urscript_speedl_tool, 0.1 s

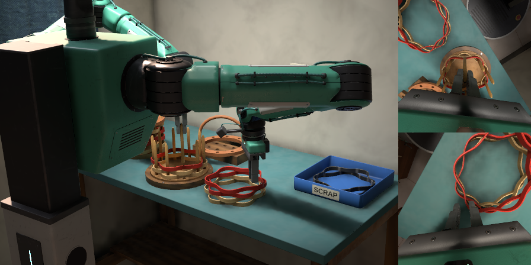R 132 659 1512, 0 100 0, -13 0 99, 20. L -79 554 1664, 0 100 0, -100 0 -1, 9. Base. Camera 746, -1 32 95, 100 4 0

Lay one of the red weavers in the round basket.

speedl(in_tool([0.005, 0.003, 0.000, 0.00, 0.00, 0.00]), a=5) # right
rq_move(209) # right
speedl(in_tool([0.000, 0.000, 0.000, 0.00, 0.00, 0.00]), a=5) # left
rq_move(254) # left
set_base([0.000, 0.000, 0.00])
